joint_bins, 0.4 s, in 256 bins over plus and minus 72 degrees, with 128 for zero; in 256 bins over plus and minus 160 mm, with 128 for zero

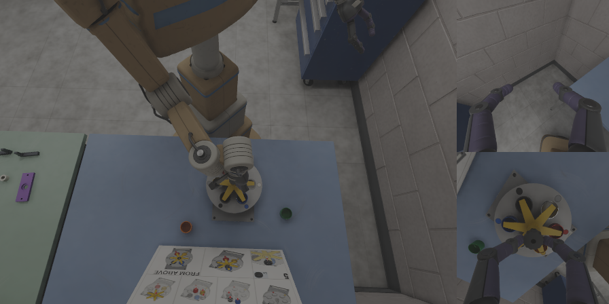R joints 23 -9 16 77 -63 -106 -122, 400 -231 925, -1 0 -100, -99 13 1, 28, tips 0 -22 146, 0 23 146. L joints -18 0 10 140 1 -70 94, 383 359 1089, 77 16 -61, 21 -98 1, 69, tips 0 43 146, 0 -42 147. Torso joints 687. Base. Camera 511 -360 1630, -26 24 -94, 68 73 0

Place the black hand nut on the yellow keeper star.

128 130 125 127 128 131 130 28 128 123 130 128 137 132 128 128 128 128 128 128 128 140 128 128 128 128 128 128 128 128 128 128
